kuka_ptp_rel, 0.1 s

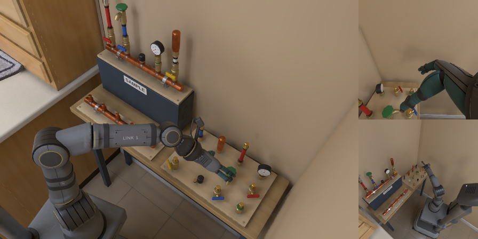R joints 117 -16 65 108 -24 36 106, 341 -380 267, 54 -37 -76, -57 -82 0, 81, tips 13 -10 103, 18 89 104, 3 90 105. Torso joints 502. Base. Camera -172 -410 1105, 58 21 -78, 38 -92 4

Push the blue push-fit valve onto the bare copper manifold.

PTP_REL {A1 -0.64, A2 0.18, A3 -0.85, A4 0.57, A5 0.26, A6 -0.96, A7 -0.81}
SET_thumb({thumb_x 0.0, thumb_y 2.0, thumb_z 0.5})
SET_index({index_x 0.0, index_y -2.0, index_z 0.5})
SET_middle({middle_x 0.0, middle_y -2.0, middle_z 0.0})
